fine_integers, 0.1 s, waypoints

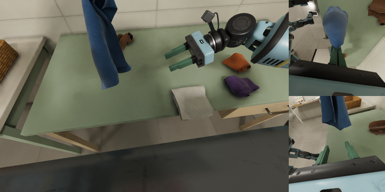R 496 -146 990, -2 90 -43, 100 2 1, 51. L 508 53 1197, 0 -38 -93, 97 -23 10, 2. Base. Head -8 58. Camera 188 -10 1279, 52 -7 -85, -14 -99 0
49585,-14605,98975,-15061,-15477,-9620,5100,50768,5333,119727,22235,17287,-3314,195,0,0,0,-1403,10138

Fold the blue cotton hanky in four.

49294,-9514,99975,-13879,-14732,-10227,4100,50751,5339,119697,22329,17157,-3301,0,12,48,0,-1386,10124
